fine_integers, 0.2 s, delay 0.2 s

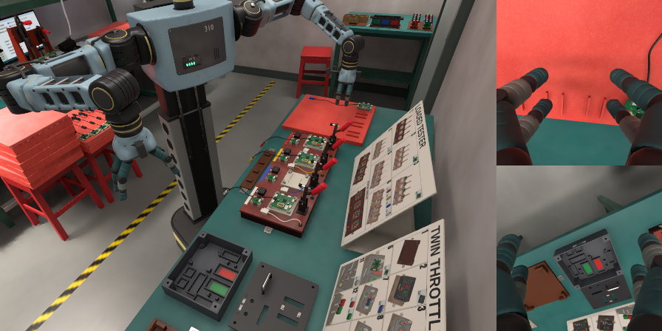R 418 -359 258, 0 0 -100, 0 100 0, 112, tips 19 -66 131, 19 66 131, -19 66 131, -19 -66 131. L 321 544 109, 1 -4 -100, -49 87 -4, 60, tips 19 38 131, 19 -38 131, -19 -38 131, -19 39 131. Base. Camera 981 -472 707, -62 46 -64, 62 78 -5
41751,-35871,25810,-3,-31401,-15,11170,1859,-6584,13116,1857,6569,13122,-1857,6568,13122,-1857,-6568,13122,32146,54374,10923,-7893,30384,-650,5951,1856,3760,13096,1857,-3811,13125,-1857,-3770,13119,-1857,3852,13137,0,0,0

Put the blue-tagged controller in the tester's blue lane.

41754,-35863,25801,-6,-31406,-17,11170,1859,-6583,13116,1857,6567,13123,-1857,6567,13123,-1857,-6567,13123,32434,66363,9408,-8023,30277,-772,5996,1856,3779,13097,1857,-3844,13087,-1857,-3803,13120,-1857,3764,13145,0,-3,-1
